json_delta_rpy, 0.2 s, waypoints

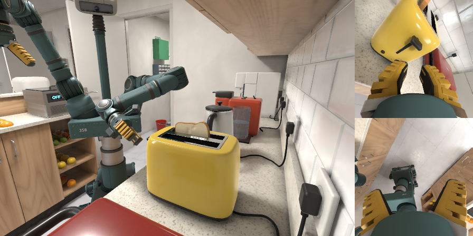R 460 -244 391, 0 0 -100, 0 -100 0, 87. L 594 129 150, 80 47 -37, 59 -48 65, 26. Camera 1177 112 377, -92 28 -26, 29 96 0

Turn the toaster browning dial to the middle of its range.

{"right": {"position": {"x": 0.1, "y": -0.1, "z": -0.3}}, "left": {"position": {"x": 11.9, "y": 1.4, "z": -55.0}, "rotation": {"roll": -2.5, "pitch": -10.8, "yaw": 3.2}, "grip": 0.28}}
